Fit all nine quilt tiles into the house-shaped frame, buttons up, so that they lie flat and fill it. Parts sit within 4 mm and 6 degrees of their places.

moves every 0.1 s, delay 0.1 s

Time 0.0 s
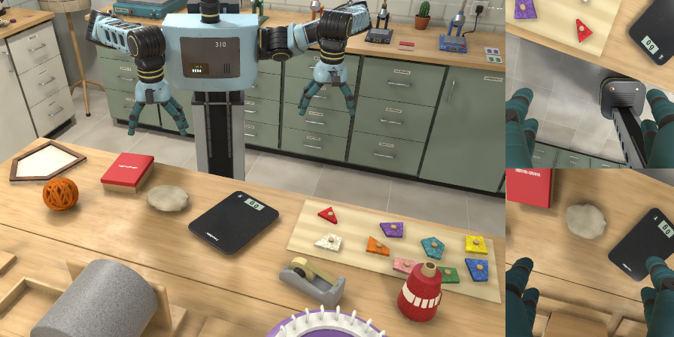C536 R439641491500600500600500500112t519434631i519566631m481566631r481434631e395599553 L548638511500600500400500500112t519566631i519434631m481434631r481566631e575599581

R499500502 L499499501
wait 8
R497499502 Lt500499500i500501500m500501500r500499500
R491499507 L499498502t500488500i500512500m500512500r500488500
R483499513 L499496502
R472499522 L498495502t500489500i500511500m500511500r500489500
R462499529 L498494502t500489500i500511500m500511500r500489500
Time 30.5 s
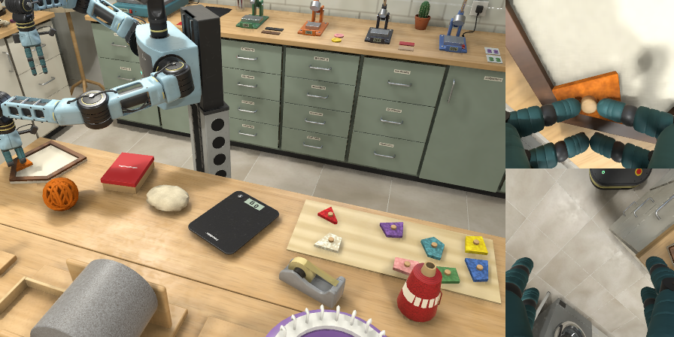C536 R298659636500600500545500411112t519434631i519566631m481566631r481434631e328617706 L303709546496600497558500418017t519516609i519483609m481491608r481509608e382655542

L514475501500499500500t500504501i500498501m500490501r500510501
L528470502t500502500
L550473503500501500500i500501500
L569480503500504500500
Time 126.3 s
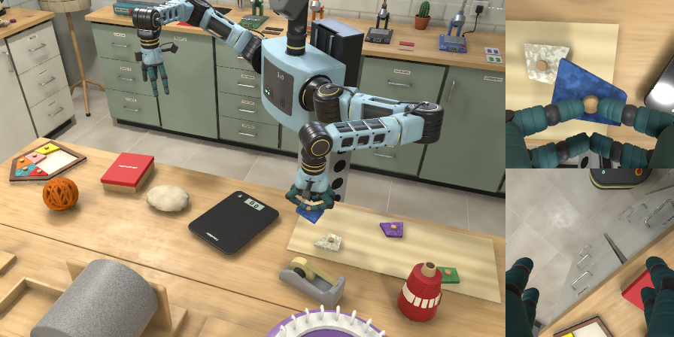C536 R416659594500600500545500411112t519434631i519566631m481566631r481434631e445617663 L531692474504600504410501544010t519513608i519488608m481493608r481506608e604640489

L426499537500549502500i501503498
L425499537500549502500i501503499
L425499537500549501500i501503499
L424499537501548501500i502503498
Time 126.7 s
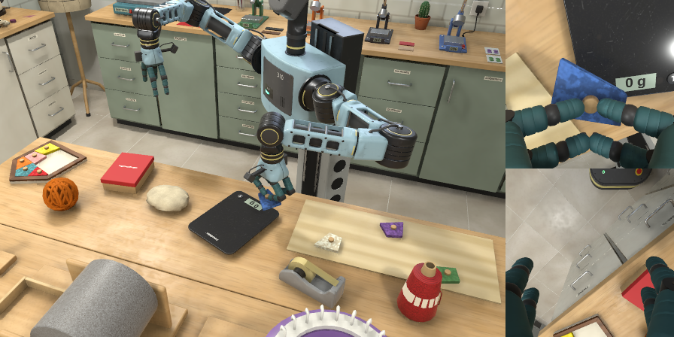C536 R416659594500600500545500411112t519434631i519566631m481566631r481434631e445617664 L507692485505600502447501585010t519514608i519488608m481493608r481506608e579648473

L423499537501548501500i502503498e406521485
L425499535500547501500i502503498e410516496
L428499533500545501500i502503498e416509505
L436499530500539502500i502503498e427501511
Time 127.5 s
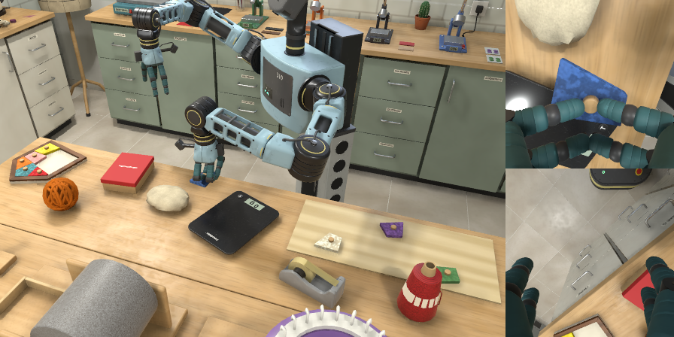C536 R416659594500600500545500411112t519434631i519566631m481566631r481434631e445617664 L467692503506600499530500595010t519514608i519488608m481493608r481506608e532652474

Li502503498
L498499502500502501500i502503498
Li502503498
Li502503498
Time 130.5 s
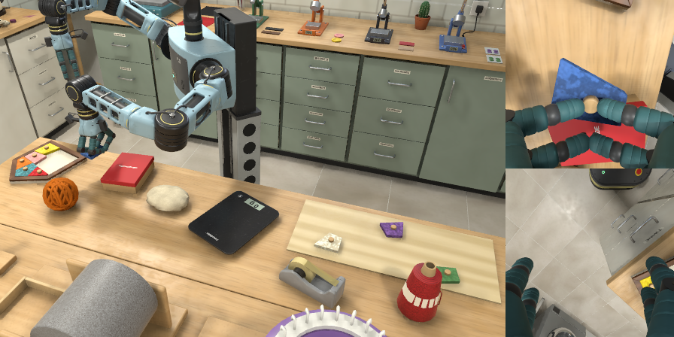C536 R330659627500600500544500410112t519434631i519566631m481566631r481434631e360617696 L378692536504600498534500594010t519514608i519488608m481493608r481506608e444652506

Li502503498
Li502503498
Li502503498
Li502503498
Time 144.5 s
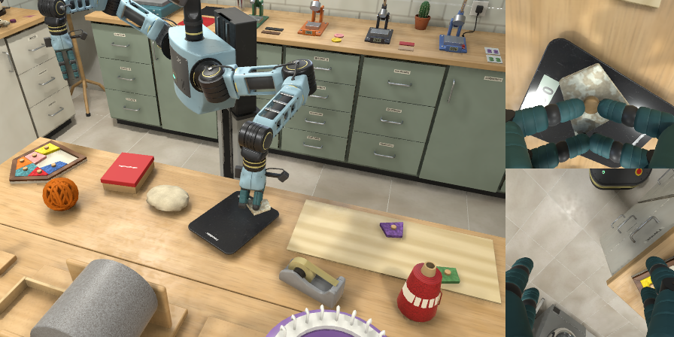C536 R330659627500600500544500410112t519434631i519566631m481566631r481434631e360617696 L492695481496600500473499404010t518514608i519488608m481493607r481506608e533633546

L422497540501535501500
L422497540501535501500
L423497540501535501500
L423497540501535501500
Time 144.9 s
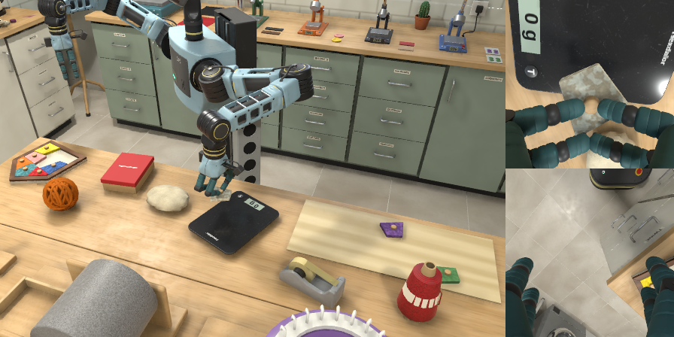C536 R330659627500600500544500410112t519434631i519566631m481566631r481434631e360617696 L466695494497600502437500422010t518514608i519488608m481493607r481506608e529633537

L424497540501535502500e468514450
L424497540501535502500
L425497539501535501500
L425497539501535501500
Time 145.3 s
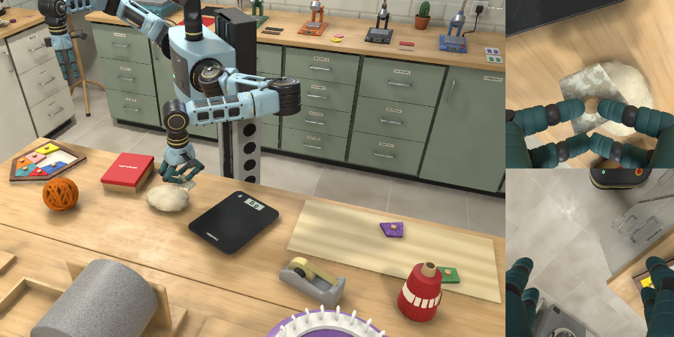C536 R330659627500600500544500410112t519434631i519566631m481566631r481434631e360617696 L441694506498600504412500453010t518514608i519488608m481493607r481506608e517638520

L425498539501535501500
L425499539501535501500
L426499538501535501500
L426499538501535501500e409531477
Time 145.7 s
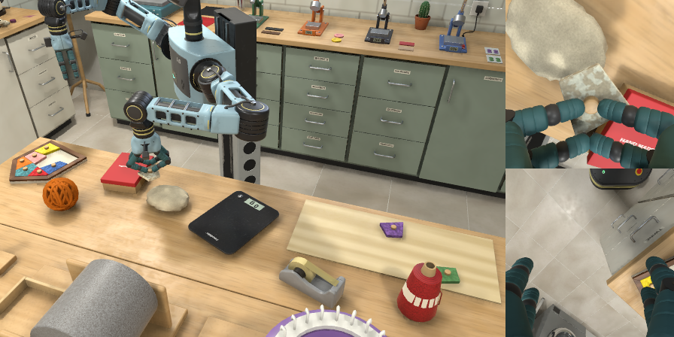C536 R330659627500600500544500410112t519434631i519566631m481566631r481434631e360617696 L416693518501600505400501491010t518514608i519488608m481493607r481506608e491648504

L426499537500535501500e406524489
L426500537500535501500
L426501537500535501500
L426502536500535502500
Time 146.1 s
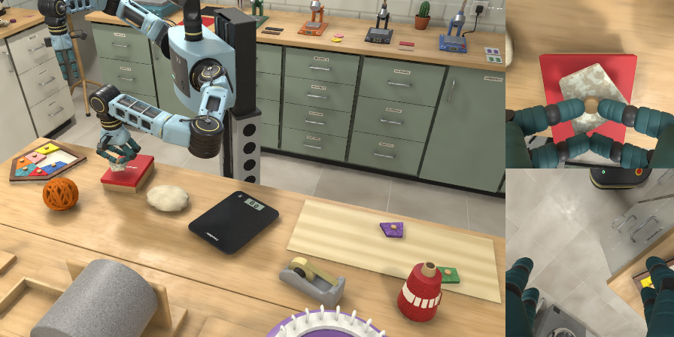C536 R330659627500600500544500410112t519434631i519566631m481566631r481434631e360617696 L392693530503600505405501531010t518514608i519488608m481493607r481506608e460656502

L426503536500535502500e420501525
L426503535499534502500e425490531
L425504534499534502500
L428504531499533502500
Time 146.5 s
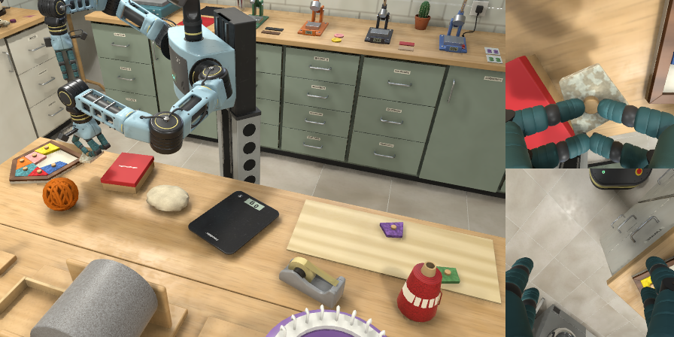C536 R330659627500600500544500410112t519434631i519566631m481566631r481434631e360617696 L367695541505600505424501565010t518514608i519488608m481493607r481506608e434654511

L432506529499532502500
L442509525499528502500
L453513520499522502500
L468515514500515503500
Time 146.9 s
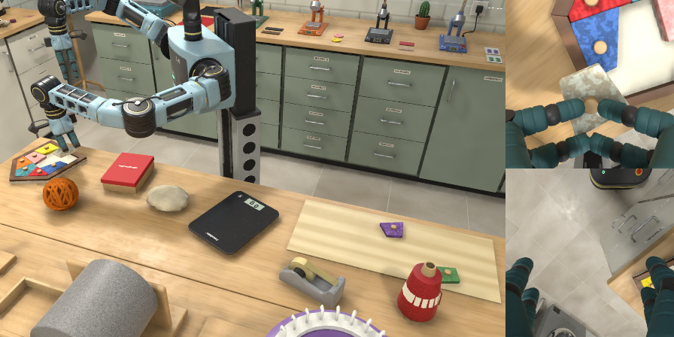C536 R330659627500600500544500410112t519434631i519566631m481566631r481434631e360616696 L346698550507600503450501586010t518514608i519488608m481493607r481506608e416652528

L482515508500509503500
L493512503
hold
hold
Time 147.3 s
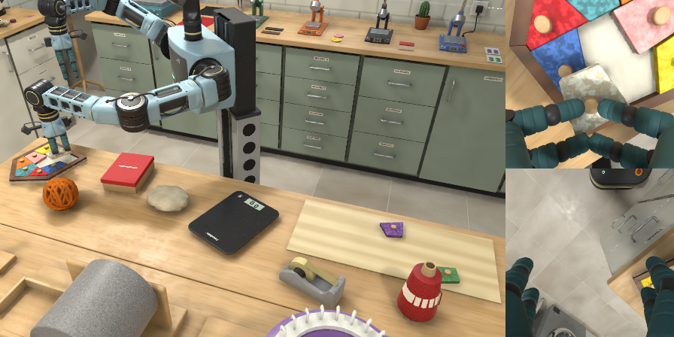C536 R330659627500600500544500410112t519434631i519566631m481566631r481434631e360617696 L341702552505600503457500590010t518514608i519488608m481493607r481506608e413653532

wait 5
L502499499
hold
hold
hold
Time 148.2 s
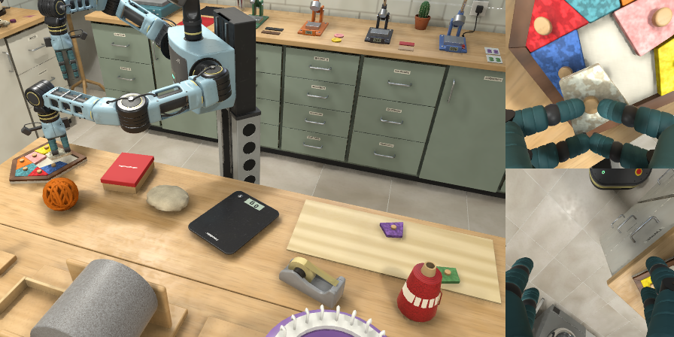C536 R330659627500600500544500410112t519434631i519566631m481566631r481434631e360617696 L341702552504600502457500590010t518514608i519488608m481493607r481506608e413653532

B501500500
B507496500
B517490500
L499501500 B524486500
B521488500
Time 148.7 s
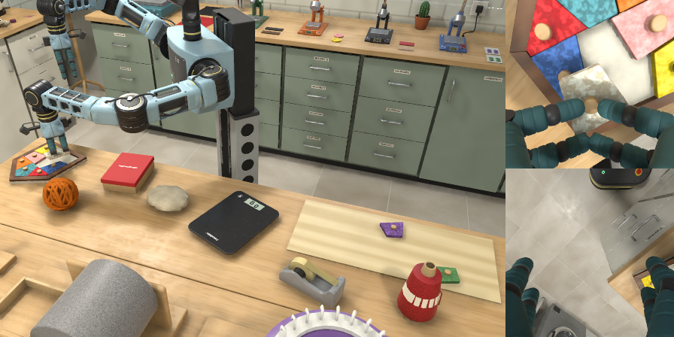C536 R326659627500600500544500410112t519434631i519566631m481566631r481434631e353617696 L337702552504600503457499590010t518514608i519488608m481493607r481506608e406653532

B511494500
hold
L509495499500500501500
hold
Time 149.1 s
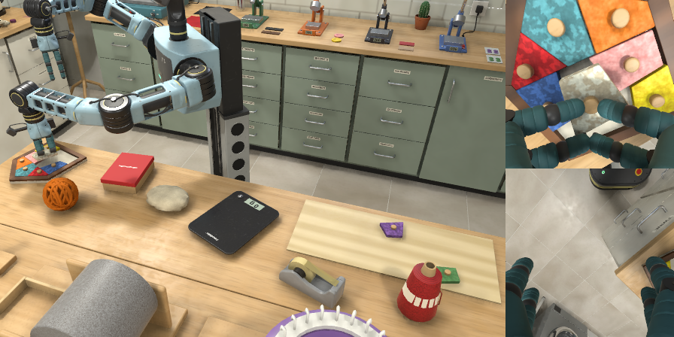C536 R320659628500600500544500410112t519434631i519566631m481566631r481434631e350616697 L331702552504600502457500590010t518514608i519488608m481493607r481506608e403653532

hold
hold
hold
L503498500
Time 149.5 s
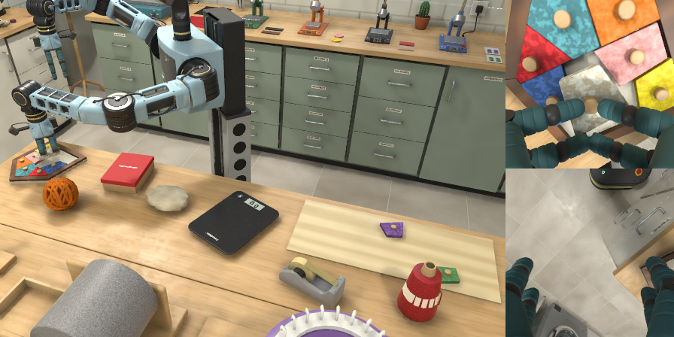C536 R319660627501600500544500410112t519434631i519566631m481566631r481434631e350617697 L331703552505600502457500590010t518514608i519488608m481493607r481506608e403653533

hold
hold
hold
hold
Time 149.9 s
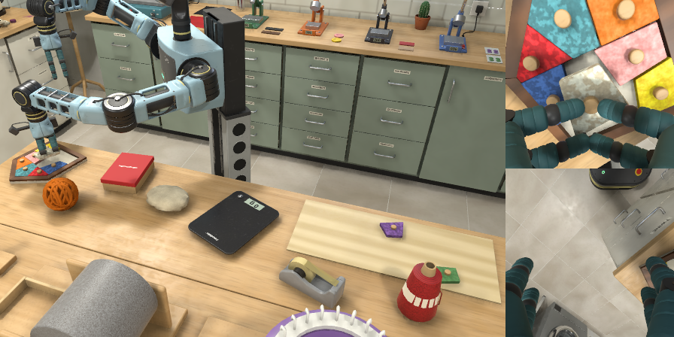C536 R320659628500600500544500410112t519434631i519566631m481566631r481434631e350617697 L331702552505600502456500590010t518514608i519488608m481493607r481506608e403653532

L501509500500499500500
L501517500500498500500
L501521500
L501518500
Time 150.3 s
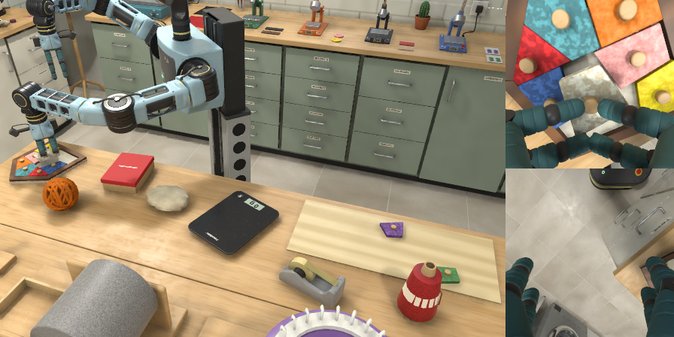C536 R320659628500600500544500410112t519434631i519566631m481566631r481434631e350617697 L331706552505600502455500590010t518514608i519488608m481493607r481506608e403655533

L501512499
L500507498
L499503497
L498501496
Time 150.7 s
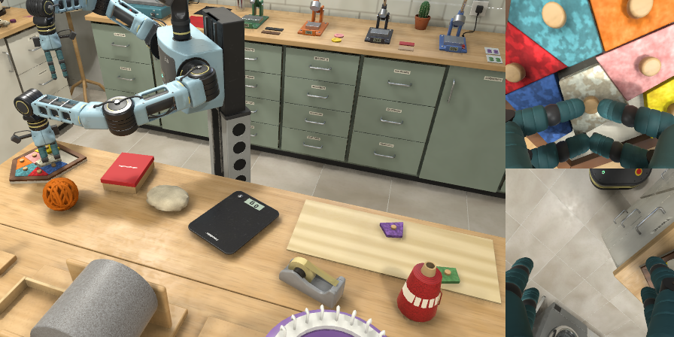C536 R320659627500600500544500410112t519434631i519566631m481566631r481434631e350617697 L331710552505600502455500589010t518514608i519488608m481493607r481506608e403656533

L498501497
L499502498
hold
hold
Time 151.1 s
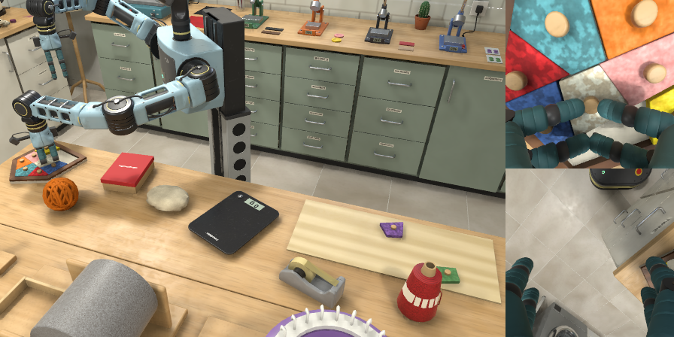C536 R320659628500600500544500410112t519434631i519566631m481566631r481434631e350617697 L330711551505600502455500589010t518514608i519488608m481493607r481506608e402656534

hold
Lt500499500i500502499m500501500r500499500
L502499500t500500501i500500501m500501500r500501500
L502498500t500502500i500498500m500498500r500502500
L502497500t500505500i500495500m500496500r500504500
L502491500t500508500i500492500m500489500r500511500
L504483499t500505500i500494500m500489500
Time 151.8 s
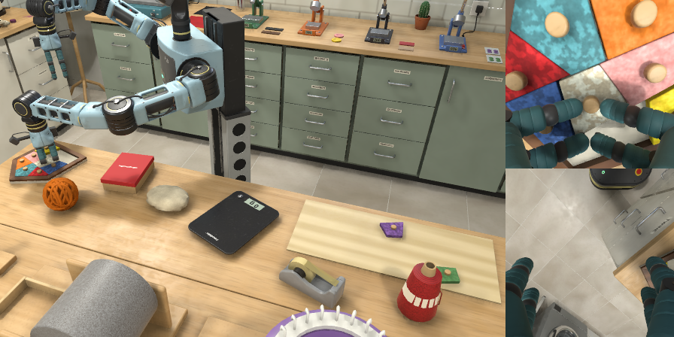C536 R320659627500600500544500410112t519434631i519566631m481566631r481434631e350617697 L330710551505600502455500589019t518519608i519484608m481489608r481511608e402656534

L511473496500497500500t500501501m500491501r500508501
L523468491500494500500r500504501
L542471482500489500500i500500501
L559478474500485500500
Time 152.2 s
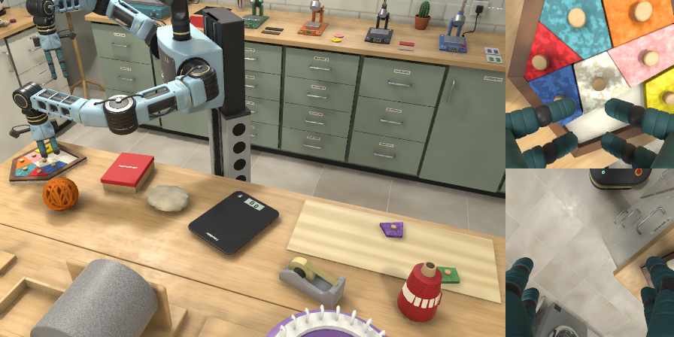C536 R320659628500600500544500410112t519434631i519566631m481566631r481434631e350617697 L336701549504600502450500587023t518520609i519480609m481481609r481519609e407653527

L572486468501482499500r500501500
L577491466501480499500
L578495466501479498500
L578497467500479498500
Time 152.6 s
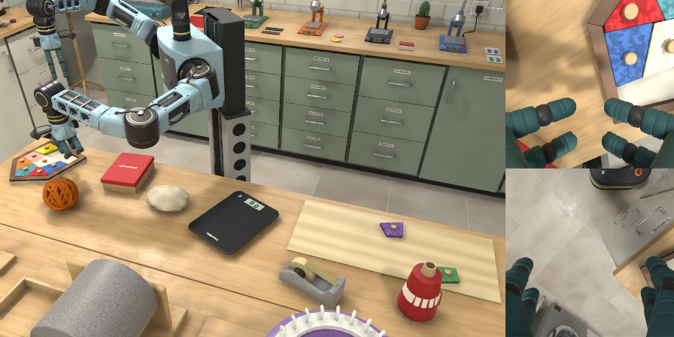C536 R320659627500600500544500410112t519434631i519566631m481566631r481434631e350617697 L359697538502600503432499574023t518520609i519481609m481481609r481520609e429654509

L578498467501480498500
L578499467501480498500
L578499467501480498500
L577500467500479498500
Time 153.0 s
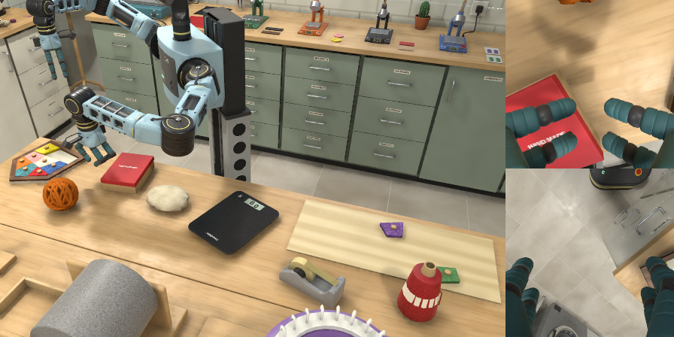C536 R320659627500600500544500410112t519434631i519566631m481566631r481434631e350617697 L384696527501600505417498556023t518520609i519481609m481481609r481520609e456653502

L577500467500479498500
L577500467500479498500
L577499466501480498500
L577499466501480498500
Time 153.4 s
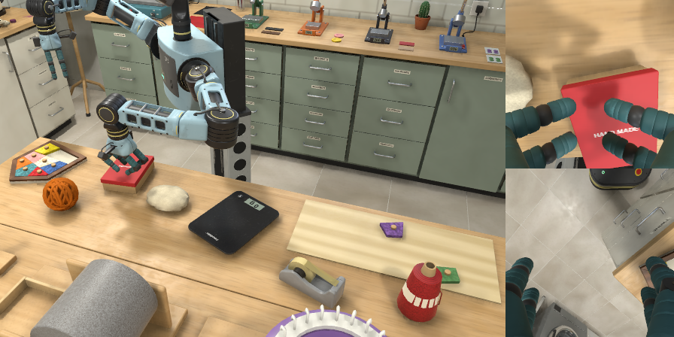C536 R320659627500600500544500410112t519434631i519566631m481566631r481434631e350617697 L410696515501600505406499535023t518520609i519481609m481481609r481520609e485647506

L577499466500480498500e572477543
L577499466500479499500e564480549
L576500466500479499500e556486551
L576500466500479499500
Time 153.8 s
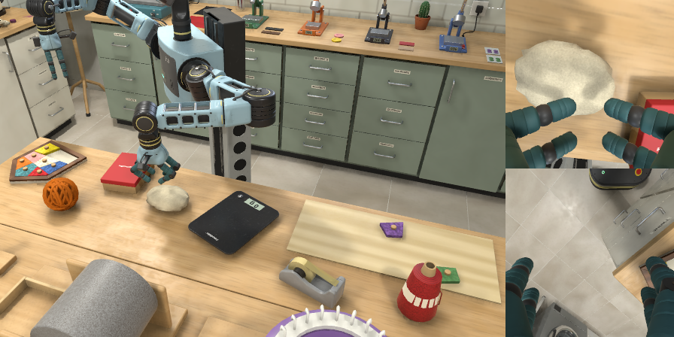C536 R320659627500600500544500410112t519434631i519566631m481566631r481434631e350617697 L435696504500600505401499512023t518520609i519481609m481481609r481520609e508639522

L577500465500480499500
L577500465500480499500
L577501465500480499500e522494538
L576502465499480499500e516496531
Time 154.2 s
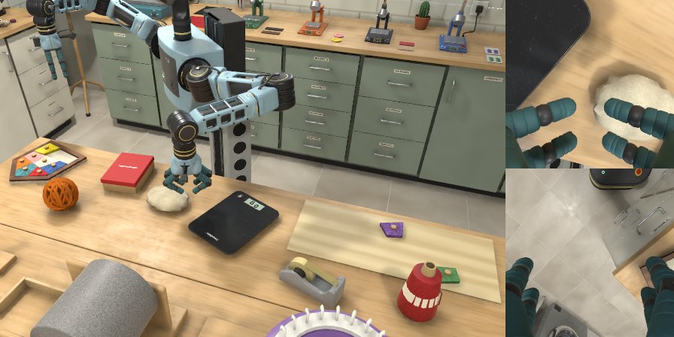C536 R320659627500600500544500410112t519434631i519566631m481566631r481434631e350617697 L459697492498600506401499489023t518520609i519481609m481481609r481520609e519636537

L573503467499480498500e512499524
L567504470499482498500e507500515
L557505474500485499500
L546505479499488499500
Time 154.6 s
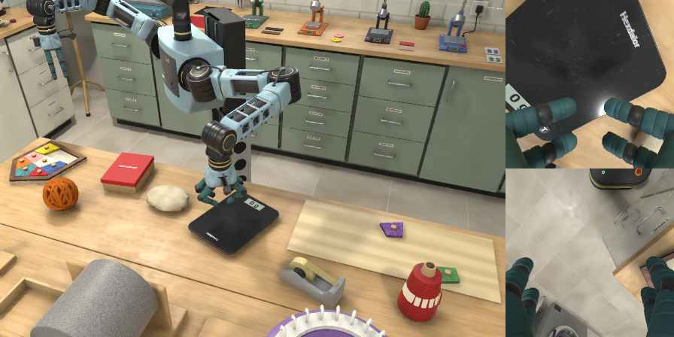C536 R320659627500600500544500410112t519434631i519566631m481566631r481434631e350617696 L482698481498600506405500468023t518520609i519481609m481481609r481520609e523636543

L533504486499491499500
L522502491499494499500
L512501496
L506500499
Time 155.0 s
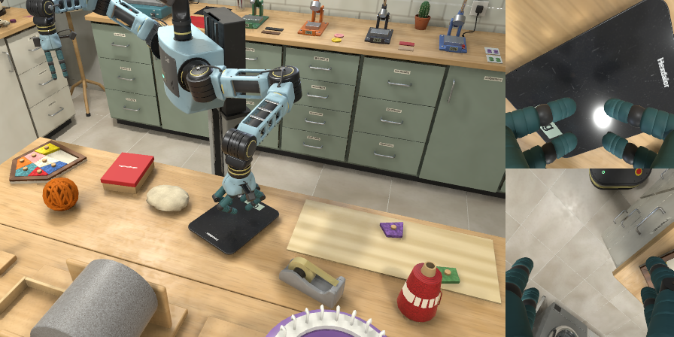C536 R320659627500600500544500410112t519434631i519566631m481566631r481434631e350617696 L490699477497600505408500461023t518520609i519481609m481481609r481520609e523636544

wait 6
L500499502
hold
hold
hold
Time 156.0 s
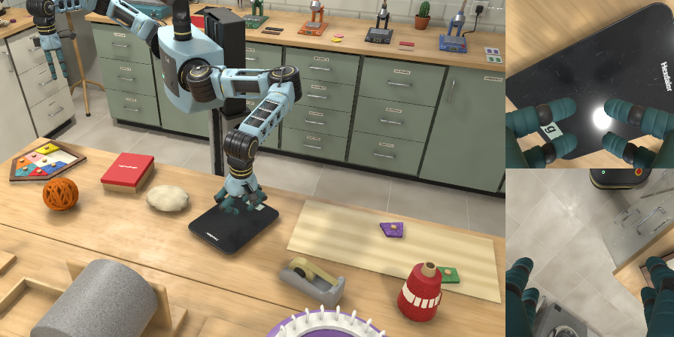C536 R320659627500600500544500410112t519434631i519566631m481566631r481434631e350617696 L491699477498600505408500461023t518520609i519481609m481481609r481520609e523636544

hold
B496504500
B489511500
B481519500
B474527500
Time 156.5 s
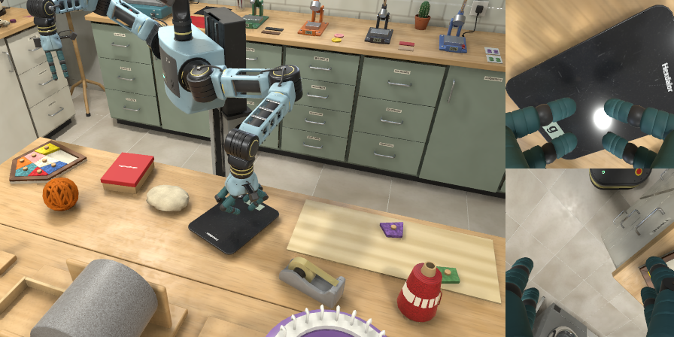C536 R323660626501600500544500410112t519434631i519566631m481566631r481434631e356617695 L494699476498600505408500461023t518520609i519481609m481481609r481520609e529636542

B467534500
B461539500
B457543500
B454547500
